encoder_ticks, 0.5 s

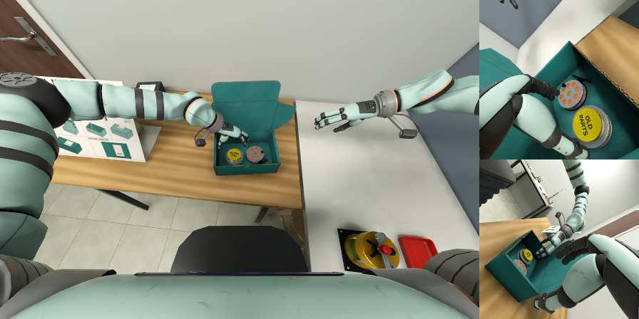R joints 106 90 -122 104 -16 57 44, 440 -261 221, 19 37 -91, -8 93 36, 62, tips 13 2 104, 18 76 105, 3 77 105. L joints 87 46 -95 98 -90 34 152, 464 22 95, 0 0 -100, -16 99 0, 81, tips 12 9 103, 18 -87 105, 4 -88 105. Torso joints 252. Base. Head 0 53. Camera 126 -1 581, 50 0 -87, 0 -100 0
3255,3075,655,3237,1863,2696,2549,62,13,2,104,18,76,105,3,77,105,3040,2577,969,3166,1024,2440,3774,81,12,9,103,18,-87,105,4,-88,105,252,0,0,2048,2047,2655

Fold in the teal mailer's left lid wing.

3253,3085,656,3239,1860,2706,2543,54,13,8,104,18,70,105,3,72,105,3039,2639,982,3196,1049,2455,3763,73,12,-2,105,18,-82,105,4,-82,105,252,0,0,2048,2047,2655
